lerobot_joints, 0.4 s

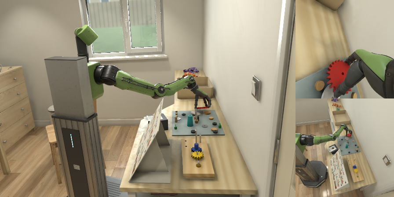R joints 47 41 45 -76 8, 534 -632 51, -38 -19 -91, 71 -68 -16, 89, tips 16 -7 125, 20 97 127, 5 97 126, -12 95 122. Torso joints 623. Base. Camera -1203 -1014 737, 86 40 -32, 41 -91 -6
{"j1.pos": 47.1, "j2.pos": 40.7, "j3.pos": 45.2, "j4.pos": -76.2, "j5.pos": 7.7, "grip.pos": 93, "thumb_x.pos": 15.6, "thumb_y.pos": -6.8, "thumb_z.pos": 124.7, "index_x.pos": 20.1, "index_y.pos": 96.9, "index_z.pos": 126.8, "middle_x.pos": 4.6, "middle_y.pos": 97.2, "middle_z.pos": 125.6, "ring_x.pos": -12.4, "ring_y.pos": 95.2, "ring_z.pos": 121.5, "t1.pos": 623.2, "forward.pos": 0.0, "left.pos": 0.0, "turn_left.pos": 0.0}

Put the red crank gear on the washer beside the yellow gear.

{"j1.pos": 47.8, "j2.pos": 41.0, "j3.pos": 46.4, "j4.pos": -77.9, "j5.pos": 7.1, "grip.pos": 77, "thumb_x.pos": 15.2, "thumb_y.pos": 16.9, "thumb_z.pos": 127.5, "index_x.pos": 20.5, "index_y.pos": 85.3, "index_z.pos": 129.2, "middle_x.pos": 3.9, "middle_y.pos": 85.5, "middle_z.pos": 125.4, "ring_x.pos": -12.5, "ring_y.pos": 95.0, "ring_z.pos": 121.5, "t1.pos": 623.2, "forward.pos": 0.0, "left.pos": 0.0, "turn_left.pos": 0.0}
